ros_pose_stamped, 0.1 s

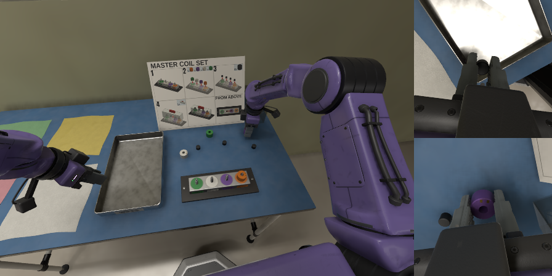R 597 -308 27, 0 0 -100, 94 -33 0, 32. L 416 246 154, 22 -22 -95, -71 -71 0, 18. Base. Head -12 50. Camera 126 -16 603, 63 -13 -77, -21 -98 0
right_pose: {position: {x: 0.5972, y: -0.3078, z: 0.0271}, orientation: {x: 0.816, y: 0.578, z: 0.002, w: 0.000}}
right_gripper: {position: 0.0315}
left_pose: {position: {x: 0.4156, y: 0.2461, z: 0.1541}, orientation: {x: 0.913, y: -0.377, z: 0.146, w: 0.062}}
left_gripper: {position: 0.0179}
base: {forward: 0.0000, left: 0.0000, turn_left: 0.000}
head: {pan: -0.211, tilt: 0.874}

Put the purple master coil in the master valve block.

right_pose: {position: {x: 0.5906, y: -0.3027, z: 0.0480}, orientation: {x: 0.849, y: 0.528, z: 0.001, w: -0.001}}
right_gripper: {position: 0.0216}
left_pose: {position: {x: 0.4152, y: 0.2463, z: 0.1542}, orientation: {x: 0.913, y: -0.377, z: 0.146, w: 0.062}}
left_gripper: {position: 0.0000}
